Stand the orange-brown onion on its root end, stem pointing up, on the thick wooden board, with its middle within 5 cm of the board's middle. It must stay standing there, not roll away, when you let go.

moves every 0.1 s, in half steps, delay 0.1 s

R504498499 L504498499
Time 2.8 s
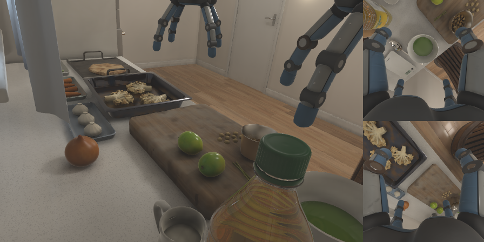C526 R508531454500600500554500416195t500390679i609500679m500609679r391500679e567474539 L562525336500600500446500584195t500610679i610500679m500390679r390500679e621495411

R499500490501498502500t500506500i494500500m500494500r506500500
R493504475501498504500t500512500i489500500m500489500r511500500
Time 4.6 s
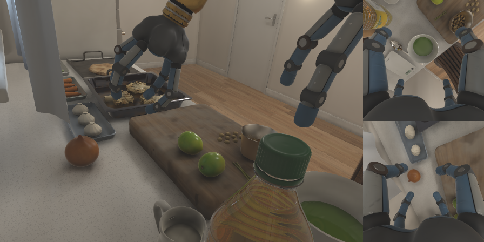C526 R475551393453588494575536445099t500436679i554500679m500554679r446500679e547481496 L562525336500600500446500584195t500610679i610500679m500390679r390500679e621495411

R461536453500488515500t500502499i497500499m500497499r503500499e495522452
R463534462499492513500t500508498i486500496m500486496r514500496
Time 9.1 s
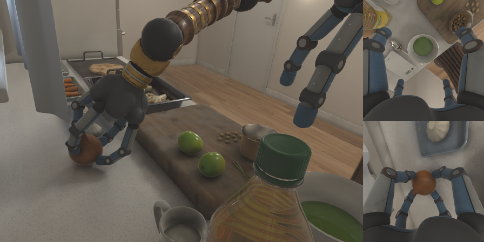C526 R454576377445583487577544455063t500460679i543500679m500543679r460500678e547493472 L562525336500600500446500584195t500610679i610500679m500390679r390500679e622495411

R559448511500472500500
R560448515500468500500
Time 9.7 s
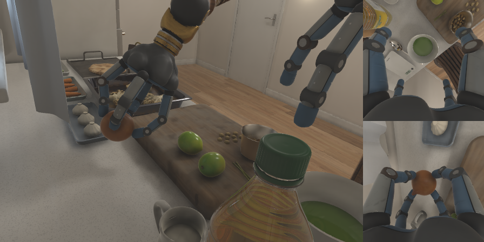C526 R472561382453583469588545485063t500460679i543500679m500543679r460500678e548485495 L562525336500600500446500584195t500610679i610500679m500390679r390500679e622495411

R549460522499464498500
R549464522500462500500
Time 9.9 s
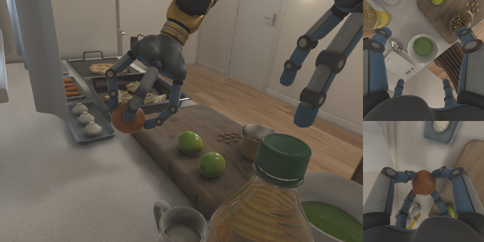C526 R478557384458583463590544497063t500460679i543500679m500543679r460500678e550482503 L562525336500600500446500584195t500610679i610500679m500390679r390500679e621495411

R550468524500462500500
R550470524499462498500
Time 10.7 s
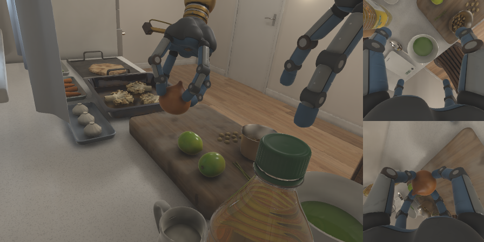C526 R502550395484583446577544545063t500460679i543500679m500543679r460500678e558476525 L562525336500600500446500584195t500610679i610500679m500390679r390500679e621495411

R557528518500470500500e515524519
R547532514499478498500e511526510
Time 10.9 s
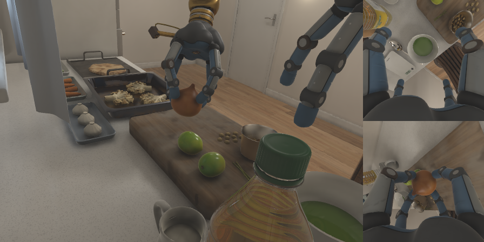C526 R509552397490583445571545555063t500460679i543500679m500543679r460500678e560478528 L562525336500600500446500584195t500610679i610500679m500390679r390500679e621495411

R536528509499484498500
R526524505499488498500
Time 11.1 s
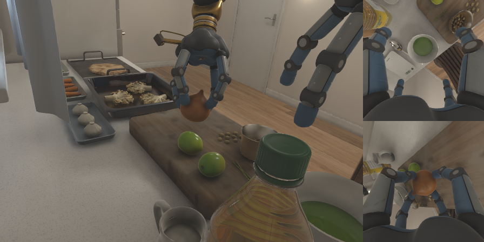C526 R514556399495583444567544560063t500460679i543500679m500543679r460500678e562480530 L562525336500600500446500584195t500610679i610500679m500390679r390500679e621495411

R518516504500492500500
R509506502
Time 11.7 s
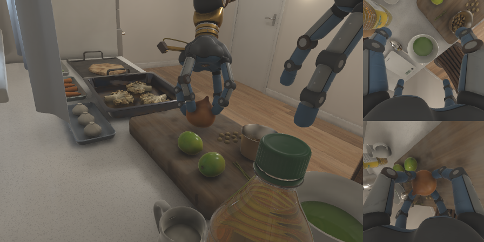C526 R516560399498583444564544563063t500460679i543500679m500543679r460500678e563484531 L562525336500600500446500584195t500610679i610500679m500390679r390500679e621495411

R504530499
R504520499
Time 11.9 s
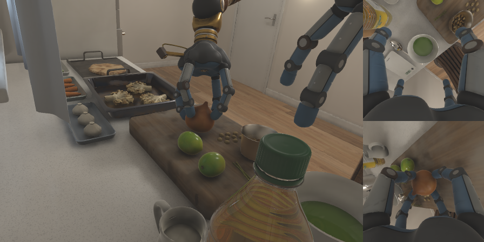C526 R516564399498583445564544563063t500460679i543500679m500543679r460500678e563486530 L562525336500600500446500584195t500610679i610500679m500390679r390500679e621495411

R504508501
hold
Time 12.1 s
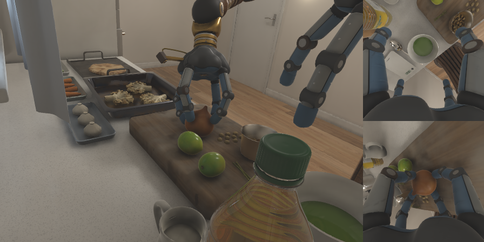C526 R516566399498583444564544563063t500460679i543500679m500543679r460500678e564487530 L562525336500600500446500584195t500610679i610500679m500390679r390500679e621495411

hold
hold
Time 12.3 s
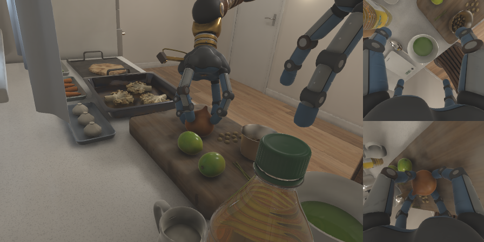C526 R516566399498583444564544563063t500460679i543500679m500543679r460500678e564488530 L562525336500600500446500584195t500610679i610500679m500390679r390500679e621495411

R502498499t500509497i485501495m501485495r512502496
Rt500503499i495500499m500495499r504501499
Rt500499500i501500500m500501500r499500500
Rt500499500i501500500m500501500r499500500
Rt500498500i502500500m500501500r498500500
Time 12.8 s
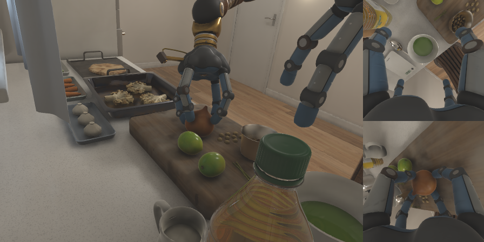C526 R516566399498583444564544563066t500459679i544500679m500545679r459500679e564488530 L562525336500600500446500584195t500610679i610500679m500390679r390500679e621495411

Rt500498500i502500500m500502500r498500500
Rt500493500i506500500m500505500r494500500
Rt500489500i509500500m500510500r490500500
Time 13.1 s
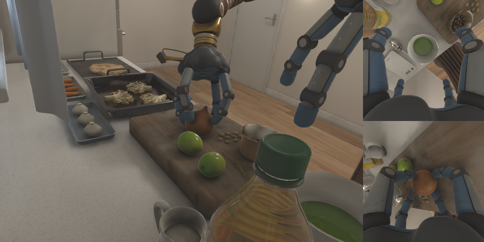C526 R516566399498583444564544563068t500458679i546500679m500546679r457500679e564488530 L562525336500600500446500584195t500610679i610500679m500390679r390500679e621495411

Ri506500500m500507500
R504498499r494500500
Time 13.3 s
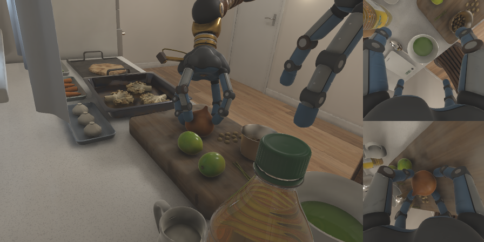C526 R516566399498583444564544563078t500452679i550500679m500550679r453500679e564488530 L562525336500600500446500584195t500610679i610500679m500390679r390500679e621495411

hold
hold
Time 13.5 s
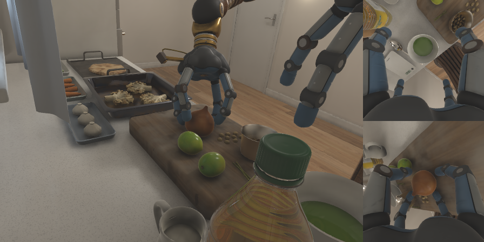C526 R516566399498583444564544563087t500447679i553500679m500554679r448500679e564488530 L562525336500600500446500584195t500610679i610500679m500390679r390500679e621495411

R502496499e497496497
R504484507e498490501
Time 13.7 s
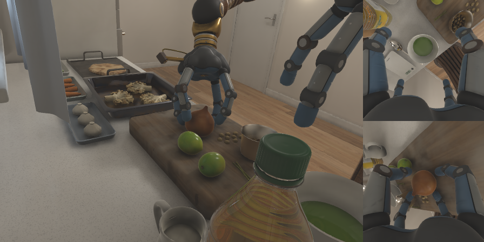C526 R516566399498583444564544563087t500447679i553500679m500554679r447500679e564488530 L562525336500600500446500584195t500610679i610500679m500390679r390500679e621495411

R504472515e506488513
R504458524e509484520
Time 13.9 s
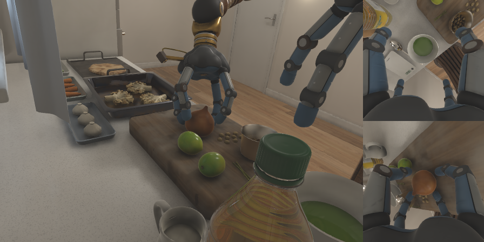C526 R516565400498583445564544563087t500447679i553500679m500554679r447500679e564486531 L562525336500600500446500584195t500610679i610500679m500390679r390500679e621495411

R505448528e510476522
R504438532e511470524
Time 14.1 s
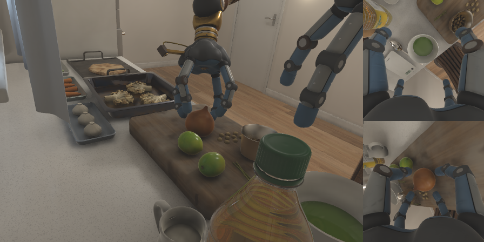C526 R516561403498583444564544563087t500447679i553500679m500554679r447500679e565484533 L562525336500600500446500584195t500610679i610500679m500390679r390500679e621495411

R504430532e511464524
R503432528e509466520
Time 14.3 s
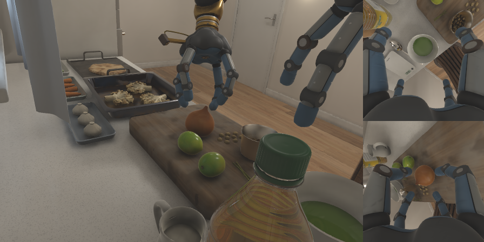C526 R517554406498583444564544563087t500447679i553500679m500554679r447500679e567480537 L562525336500600500446500584195t500610679i610500679m500390679r390500679e621495411

R504438522e508476514
R502446516e504478509
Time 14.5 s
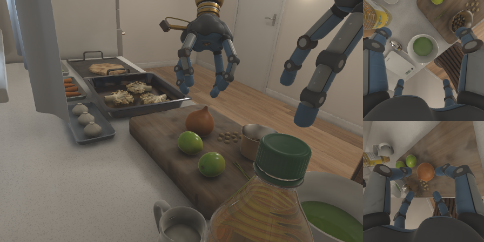C526 R517547410498583445564544563087t500447679i553500679m500554679r447500679e568475540 L562525336500600500446500584195t500610679i610500679m500390679r390500679e621495411

R503456512
R503472505
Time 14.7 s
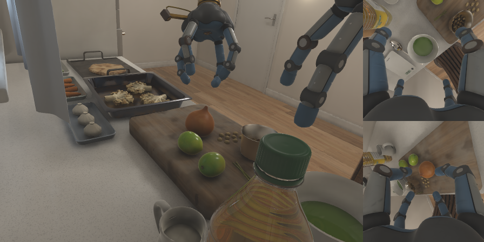C526 R517541412498583445564544563087t500447679i553500679m500554679r447500679e569472542 L562525336500600500446500584195t500610679i610500679m500390679r390500679e621495411

hold
hold
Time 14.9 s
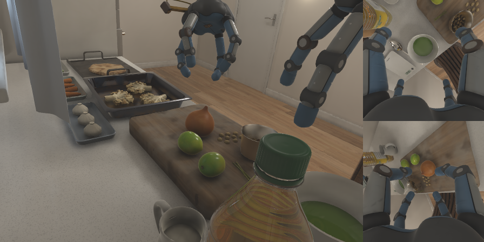C526 R517537413498583445564544563087t500447679i553500679m500554679r447500679e570471542 L562525336500600500446500584195t500610679i610500679m500390679r390500679e621495411

hold
hold
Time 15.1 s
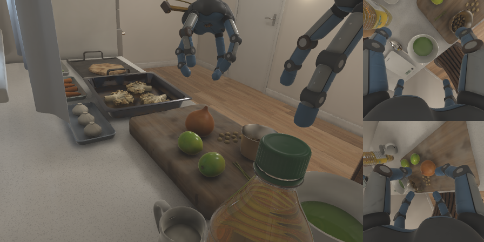C526 R517538413498583445564544563087t500447679i553500679m500554679r447500679e570471542 L562525336500600500446500584195t500610679i610500679m500390679r390500679e621495411

hold
hold
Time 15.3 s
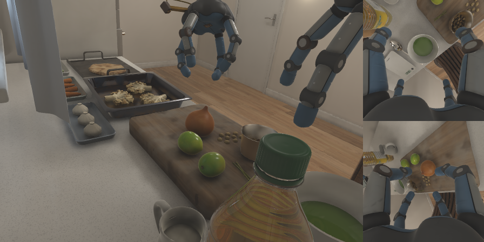C526 R517538413498583444564544563087t500447679i553500679m500554679r447500679e569471542 L562525336500600500446500584195t500610679i610500679m500390679r390500679e621495411

hold
hold
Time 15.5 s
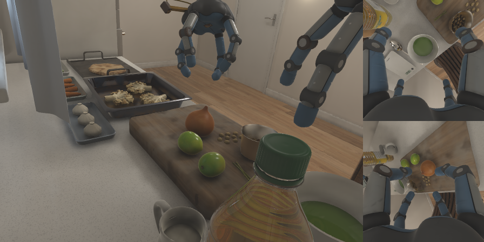C526 R517538413498583444564544563087t500447679i553500679m500554679r447500679e570471542 L562525336500600500446500584195t500610679i610500679m500390679r390500679e621495411

hold
hold
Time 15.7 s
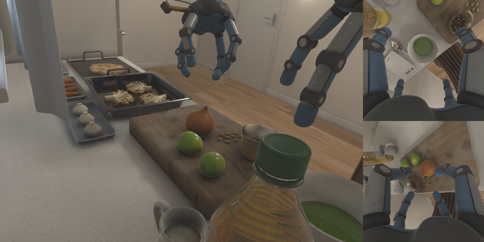C526 R517538413498583444564544563087t500447679i553500679m500554679r447500679e570471542 L562525336500600500446500584195t500610679i610500679m500390679r390500679e621495411

done
